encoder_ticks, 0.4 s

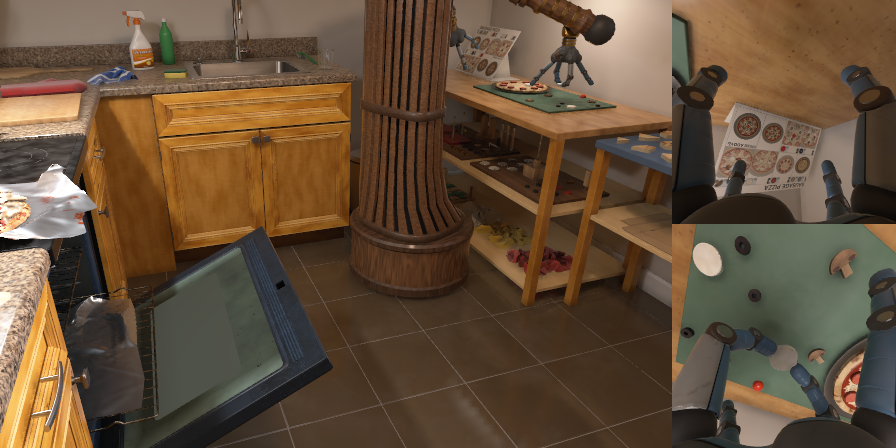R joints 62 66 -94 105 66 -92 -6, 637 -327 878, 0 0 -100, 66 75 0, 34, tips 0 -27 163, 137 0 165, 0 26 163, -140 0 163. L joints 26 11 -24 125 -1 -99 -37, 687 301 946, 58 10 -81, -69 60 -41, 195, tips 0 110 179, 110 0 179, 0 -110 179, -110 0 179. Torso joints 368. Base. Camera -1848 -1466 1353, 61 66 -43, 74 -68 0
2756,2801,978,3245,2799,996,1983,34,0,-27,163,137,0,165,0,26,163,-140,0,163,2341,2174,1780,3470,2039,918,1631,195,0,110,179,110,0,179,0,-110,179,-110,0,179,368,0,0,2048

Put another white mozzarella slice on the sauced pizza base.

2625,2800,1010,3205,2803,985,2064,31,0,-26,162,136,0,165,0,25,162,-141,0,162,2341,2174,1780,3471,2040,918,1631,195,0,110,179,110,0,179,0,-110,179,-110,0,179,368,0,0,2048
